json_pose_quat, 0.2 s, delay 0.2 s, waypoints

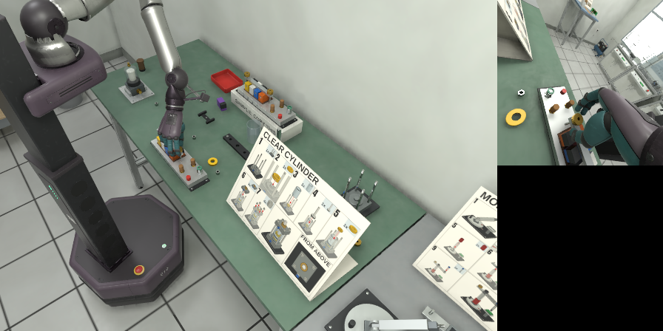R 201 -290 90, -2 0 -100, -89 -45 1, 34, tips 15 22 124, 24 71 125, 6 72 125, -10 41 65, -22 39 59. Base. Camera -353 -1029 1009, 52 40 -75, 61 -79 0
{"arm": {"position": [0.201, -0.290, 0.090], "rotation": [0.005, 0.852, -0.523, -0.006], "gripper": 0.034, "thumb": [0.015, 0.022, 0.124], "index": [0.024, 0.071, 0.125], "middle": [0.006, 0.072, 0.125], "ring": [-0.010, 0.041, 0.065], "little": [-0.022, 0.039, 0.059]}, "base": [0.000, 0.000, 0.000]}

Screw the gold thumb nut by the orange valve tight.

{"arm": {"position": [0.201, -0.289, 0.090], "rotation": [0.010, 0.869, -0.495, -0.003], "gripper": 0.035, "thumb": [0.015, 0.022, 0.125], "ring": [-0.010, 0.040, 0.064], "little": [-0.021, 0.039, 0.059]}}
